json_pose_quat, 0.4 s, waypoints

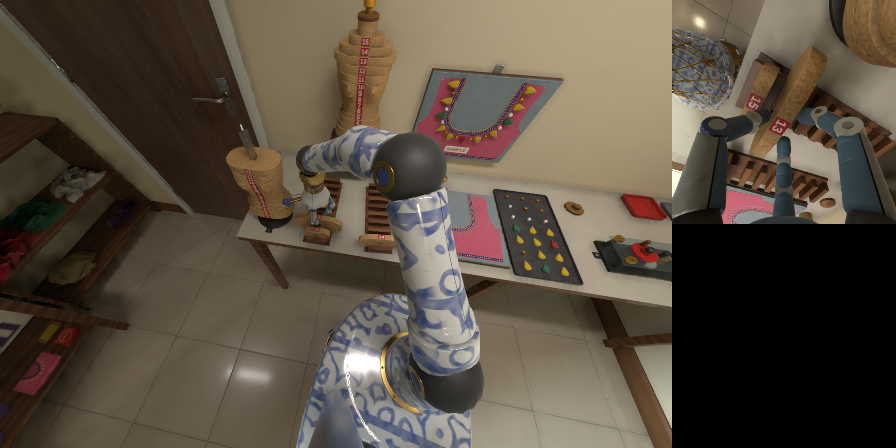R 407 383 92, 1 0 -100, 99 16 1, 36, tips 0 -26 147, 22 13 146, -22 13 147. Base. Camera 6 174 742, 50 18 -85, 33 -94 0
{"arm": {"position": [0.407, 0.383, 0.092], "rotation": [0.005, 0.647, 0.763, 0.002], "gripper": 0.036, "thumb": [0.000, -0.026, 0.147], "index": [0.022, 0.013, 0.146], "middle": [-0.022, 0.013, 0.147]}, "base": [0.000, 0.000, 0.000]}

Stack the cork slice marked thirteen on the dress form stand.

{"arm": {"position": [0.407, 0.383, 0.086], "gripper": 0.027, "thumb": [0.000, -0.020, 0.147], "index": [0.019, 0.011, 0.147], "middle": [-0.017, 0.011, 0.147]}}
